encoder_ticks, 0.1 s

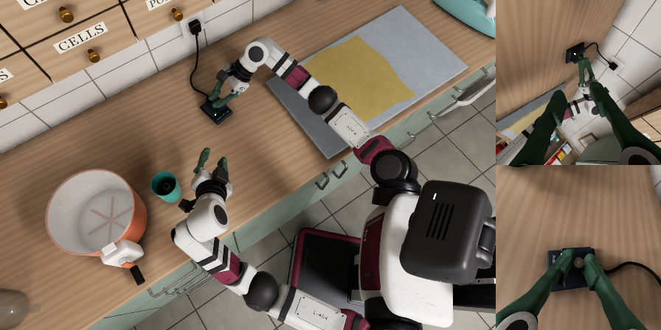R joints 55 56 44 -104 86 -54, 608 -381 60, 56 43 -71, 61 -79 -1, 12. L joints 81 3 57 -121 85 108, 543 -139 184, 21 -83 -52, 83 -12 54, 34. Torso joints 613. Camera 391 148 960, 8 -35 -93, -98 -20 -1
2672,2687,2545,869,3031,1435,12,2967,2078,2696,668,3020,3274,34,613

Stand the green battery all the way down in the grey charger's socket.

2674,2685,2542,864,3035,1435,6,2969,2078,2693,668,3019,3273,34,613
